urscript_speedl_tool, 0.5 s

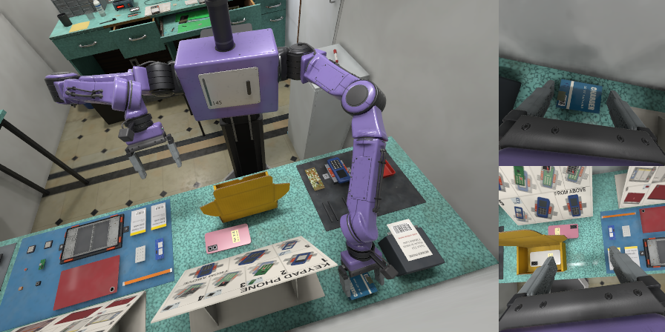R -309 515 366, 16 87 -47, -95 0 -33, 94. L 256 767 88, 15 83 -54, -96 0 -27, 94. Base. Camera 821, -8 82 57, 100 10 0

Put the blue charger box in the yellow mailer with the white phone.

speedl(in_tool([0.000, 0.000, 0.000, 0.00, 0.00, 0.00]), a=5) # right
rq_move(0) # right
speedl(in_tool([-0.030, -0.001, 0.042, -0.01, 0.00, 0.01]), a=5) # left
rq_move(0) # left
set_base([0.000, 0.000, 0.000])
